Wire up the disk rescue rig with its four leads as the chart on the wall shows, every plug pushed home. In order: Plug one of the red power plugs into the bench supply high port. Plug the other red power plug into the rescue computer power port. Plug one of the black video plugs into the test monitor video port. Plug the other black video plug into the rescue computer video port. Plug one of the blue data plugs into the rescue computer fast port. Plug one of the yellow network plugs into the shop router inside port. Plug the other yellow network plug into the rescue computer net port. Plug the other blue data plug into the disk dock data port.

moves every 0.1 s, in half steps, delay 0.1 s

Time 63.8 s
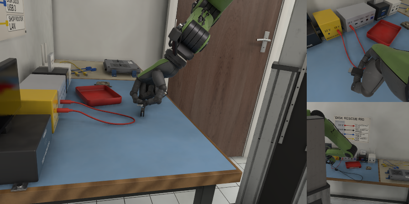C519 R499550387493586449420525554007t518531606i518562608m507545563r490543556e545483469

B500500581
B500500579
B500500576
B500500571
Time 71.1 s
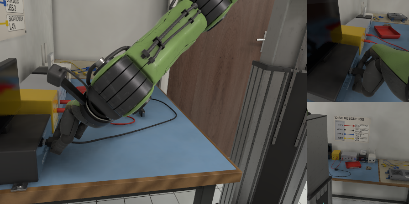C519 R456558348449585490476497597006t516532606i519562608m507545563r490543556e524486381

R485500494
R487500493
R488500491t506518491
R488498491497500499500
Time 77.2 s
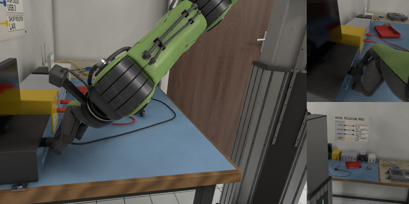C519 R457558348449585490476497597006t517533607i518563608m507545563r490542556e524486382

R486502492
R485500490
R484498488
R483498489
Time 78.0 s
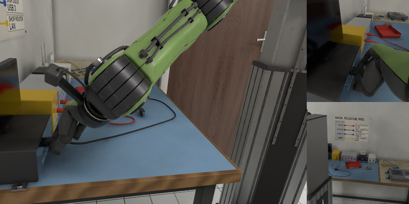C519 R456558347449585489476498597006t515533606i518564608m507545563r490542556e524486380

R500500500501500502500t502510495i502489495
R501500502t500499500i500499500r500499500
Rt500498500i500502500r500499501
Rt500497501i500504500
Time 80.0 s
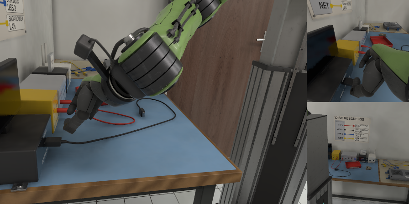C519 R462545349442581495477489597017t516525606i517569608m507543574r490540566e521485390

hold
Rt501499502i500502503
Rt501493510i498510512
Rt502480517i497523517
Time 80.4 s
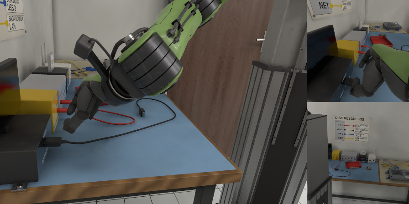C519 R462545349442581495477489597020t517523610i516573612m507543574r490540566e521485390

Rt501470515i498530512
Rt499472507i501524504
Rt497484500i501513499
Rt497492498i501504499
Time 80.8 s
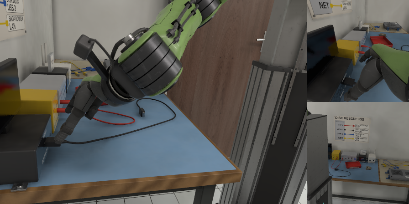C519 R462545349442581495477489597066t517492624i515603624m507543574r490540566e521485390

Rt498497499
Rt499501500i500499500
R511494496502492499500t500511501i500492501
R530484488503480496500t500512501i500488501
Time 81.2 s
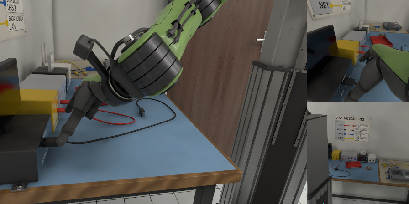C519 R462545349442581495476489597068t515490624i515602625m507543574r490540566e521485390

R550482484505466493500t500514501
R565488485507456487500t500512500
R571498489508450485500t500512500i500494499
R569506489505448484500t500511500i500491500
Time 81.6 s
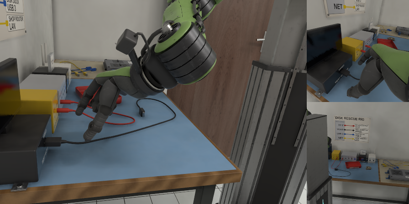C519 R474542346451585484451488586045t515507625i515590626m507543574r490540566e520484399

R568510490502448483500t500511500i500490500
R565512490502448483500t500510500i500489500
R566510491502446483500t500509500i500489500
R567508493502446483500t500508500i500488500
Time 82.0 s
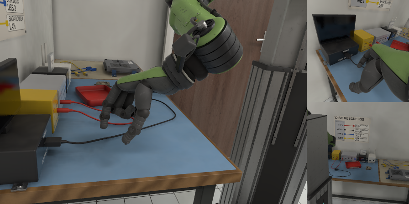C519 R489544343470591470421494561026t515519625i515577626m507543574r490540566e519481410

R562506496501454486500t500509500i500488500
R548504496500466488500t500505498i500492498
R530504497499478494500t502522493i503477492m500500498r500501498
R515502499t500502499i500496499m500501500r500501500
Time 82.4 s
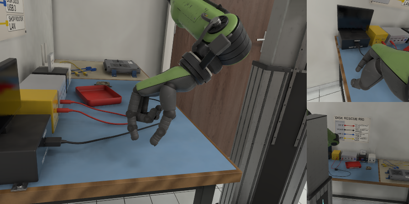C519 R501545342489593465406502534010t515529624i516563625m507543574r490540566e517476418

R504502500499498498500t501513496i502486496m500500499r500500499
Rt499492504i498511504m499500501r500499501
Rt500504499i500497499m499500500r500499500
Rt499492503i498511503m500500501r500500501 B499500497
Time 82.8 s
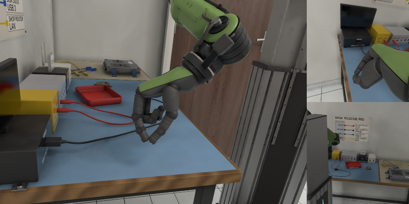C519 R502546342491593464405503532000t516536623i516556623m506543573r490540565e517475419

B498500488
B496500475
B494500461
B492500450
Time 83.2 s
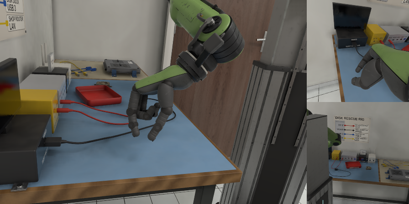C519 R499546349489593465407503537007t515531624i515563625m507543574r490540566e518475423

R500500504 B491501440
B490501433
R500498503 B489501427
B488501424
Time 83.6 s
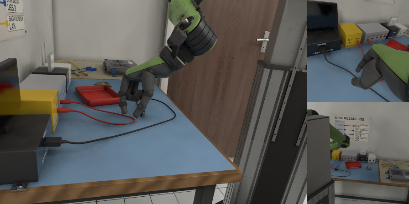C519 R490546377483593467415503553008t515530624i515563625m507543574r490540566e521475445

B488501421
B488501422
B488501426
B489501431
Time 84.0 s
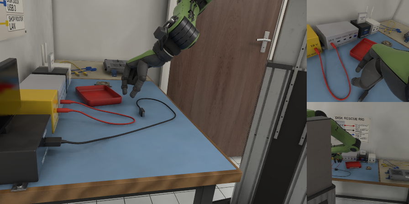C519 R486546418475593472431503573008t515530624i515563625m507543574r490540566e535475478

B490501438
B492501447
R499500497 B494500458
B495500470
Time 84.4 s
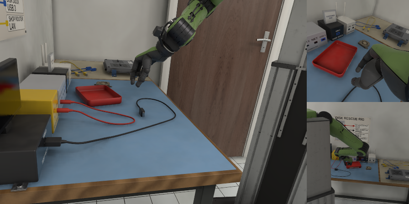C519 R489546443470593477444503583008t515530624i515563625m507543574r490540566e548475495

B497500482
R499498497
hold
hold
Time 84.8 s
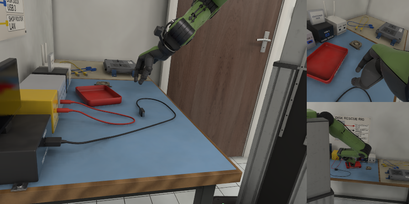C519 R490546448470593478447503585008t515530624i515563625m507543574r490540566e550475498

R501500498
hold
hold
hold
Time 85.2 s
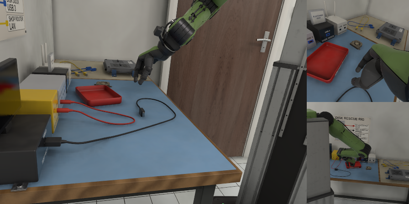C519 R490546448470593478447503585008t515530624i515563625m507543574r490540566e550475498

R500502489498486499500
R500506478494472498500
R503506471493460497500
R506506466491452496500
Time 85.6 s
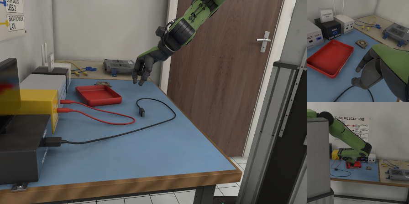C519 R490547443476592470433506574008t515530624i515563625m507543574r490540566e550472500

R507506462491448496500
R505506461490446498500
R505506461487446499500
R505504463487448501500
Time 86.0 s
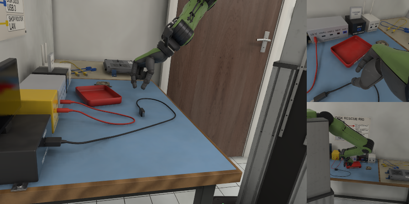C519 R492548436489590459412511546008t515530624i515563625m507543574r490540566e547467502

R505502463487448501500
R506500466484450502500
R506504474484462502500
R506506485488474502500
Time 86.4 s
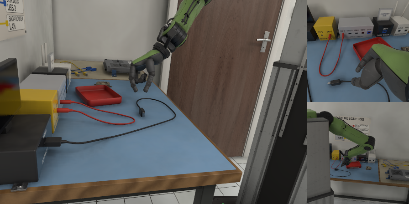C519 R494548428507585447401513508008t515530624i515563625m507543574r490540566e544462504

R505504493493486501500
hold
hold
hold
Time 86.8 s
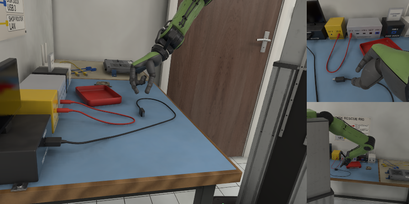C519 R494549427510583445401512501008t515530624i515563625m507543574r490540566e545462504

R502496505498492499500
R501494513495482496500
R504498528494474493500
R508500538493472491500
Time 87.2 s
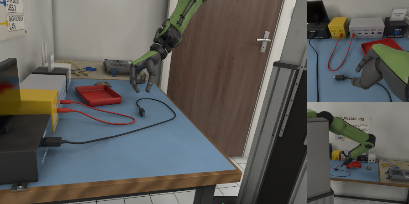C519 R495548429516582445401514492008t515530624i515563625m507543574r490540566e542459504

R509500536493478491500
R507500529495484491500
R504500517
hold
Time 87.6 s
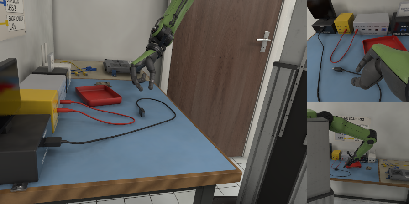C519 R497548436529578444405519477008t515530624i515563625m507543574r490540566e538452505

hold
hold
B504500504
B517500515
B531501528
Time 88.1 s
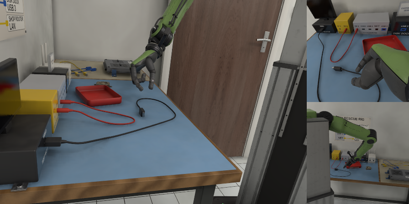C519 R497548435529578445405519477008t515530624i515563625m507543574r490540566e537452504

R496502489 B537501535
B532501531
B518500517
R506496510
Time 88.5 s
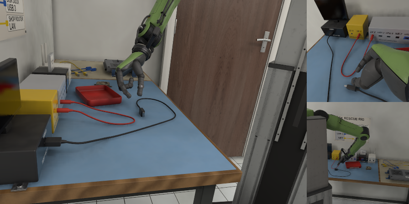C519 R488548412534578448407520469008t515530624i515563625m507543574r490540566e523452485

hold
hold
R497502496
hold
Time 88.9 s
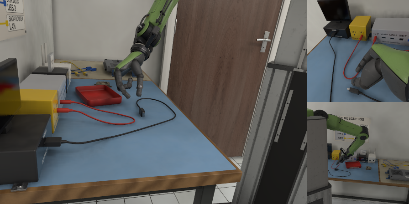C519 R488548412534578447407519468008t515530624i515563625m507543574r490540566e521451483

hold
hold
hold
hold
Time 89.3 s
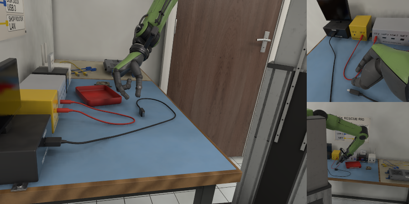C519 R488548411534578448407519468008t515530624i515563625m507543574r490540566e521451483

hold
R501500512499496497500
R502502530497490494500
R504502548496486491500
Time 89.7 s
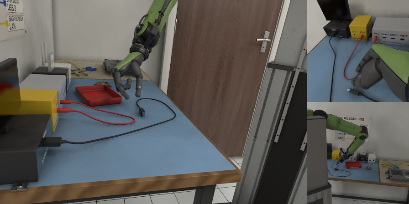C519 R488548412536578448408520467008t515530624i515563625m507543574r490540566e521451483

R505502555496486491500
R504502552498490492500
R503504540
R504502522501498498500
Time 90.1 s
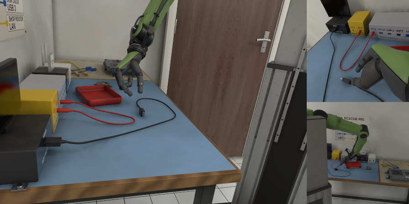C519 R489548422545574449413524458008t515530624i515563625m507543574r490540566e520449484

hold
hold
hold
R505508482502504505500
